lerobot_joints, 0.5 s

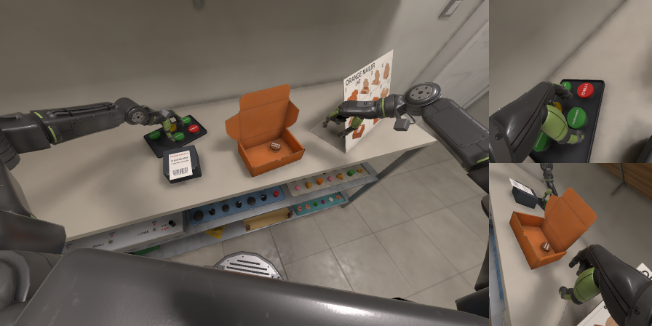R joints 72 50 -67 69 119 -62 -60, 588 -246 1007, 12 23 -97, 39 89 25, 29, tips 15 16 124, 15 77 125, 6 43 74, -10 41 66, -22 39 59. L joints 92 62 -115 82 81 -27 31, 587 380 916, 6 -14 -99, -100 0 -6, 70, tips 15 -4 124, 23 -89 126, 7 -89 126, -10 -40 66, -22 -39 59. Torso joints 453. Base. Head 8 54. Camera 97 11 1413, 59 8 -81, 14 -99 0
{"right_j1.pos": 72.3, "right_j2.pos": 50.3, "right_j3.pos": -67.0, "right_j4.pos": 69.2, "right_j5.pos": 118.6, "right_j6.pos": -62.5, "right_j7.pos": -59.9, "right_grip.pos": 30, "right_thumb_x.pos": 15.1, "right_thumb_y.pos": 16.4, "right_thumb_z.pos": 124.1, "right_index_x.pos": 15.4, "right_index_y.pos": 77.4, "right_index_z.pos": 125.3, "right_middle_x.pos": 6.2, "right_middle_y.pos": 43.4, "right_middle_z.pos": 73.9, "right_ring_x.pos": -9.7, "right_ring_y.pos": 40.5, "right_ring_z.pos": 66.0, "right_little_x.pos": -21.7, "right_little_y.pos": 39.2, "right_little_z.pos": 59.3, "left_j1.pos": 92.5, "left_j2.pos": 62.3, "left_j3.pos": -114.6, "left_j4.pos": 82.4, "left_j5.pos": 80.9, "left_j6.pos": -27.5, "left_j7.pos": 31.2, "left_grip.pos": 73, "left_thumb_x.pos": 14.8, "left_thumb_y.pos": -3.9, "left_thumb_z.pos": 124.2, "left_index_x.pos": 23.5, "left_index_y.pos": -89.3, "left_index_z.pos": 125.7, "left_middle_x.pos": 6.6, "left_middle_y.pos": -89.2, "left_middle_z.pos": 125.5, "left_ring_x.pos": -9.7, "left_ring_y.pos": -40.1, "left_ring_z.pos": 65.9, "left_little_x.pos": -21.5, "left_little_y.pos": -39.3, "left_little_z.pos": 59.3, "t1.pos": 452.9, "forward.pos": 0.0, "left.pos": 0.0, "turn_left.pos": 0.0, "pan.pos": 8.1, "tilt.pos": 53.6}

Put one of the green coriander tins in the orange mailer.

{"right_j1.pos": 72.3, "right_j2.pos": 50.3, "right_j3.pos": -67.0, "right_j4.pos": 69.2, "right_j5.pos": 118.6, "right_j6.pos": -62.4, "right_j7.pos": -59.9, "right_grip.pos": 31, "right_thumb_x.pos": 15.2, "right_thumb_y.pos": 15.8, "right_thumb_z.pos": 123.8, "right_index_x.pos": 15.4, "right_index_y.pos": 77.3, "right_index_z.pos": 125.3, "right_middle_x.pos": 6.2, "right_middle_y.pos": 43.4, "right_middle_z.pos": 73.6, "right_ring_x.pos": -9.7, "right_ring_y.pos": 40.6, "right_ring_z.pos": 66.2, "right_little_x.pos": -21.5, "right_little_y.pos": 39.5, "right_little_z.pos": 59.4, "left_j1.pos": 88.9, "left_j2.pos": 61.0, "left_j3.pos": -114.7, "left_j4.pos": 80.3, "left_j5.pos": 79.3, "left_j6.pos": -24.1, "left_j7.pos": 32.5, "left_grip.pos": 73, "left_thumb_x.pos": 14.8, "left_thumb_y.pos": -3.9, "left_thumb_z.pos": 124.2, "left_index_x.pos": 23.4, "left_index_y.pos": -90.0, "left_index_z.pos": 125.5, "left_middle_x.pos": 6.1, "left_middle_y.pos": -89.5, "left_middle_z.pos": 125.5, "left_ring_x.pos": -9.8, "left_ring_y.pos": -40.1, "left_ring_z.pos": 66.1, "left_little_x.pos": -21.3, "left_little_y.pos": -39.3, "left_little_z.pos": 59.3, "t1.pos": 453.0, "forward.pos": 0.0, "left.pos": 0.1, "turn_left.pos": 0.0, "pan.pos": 8.0, "tilt.pos": 53.6}
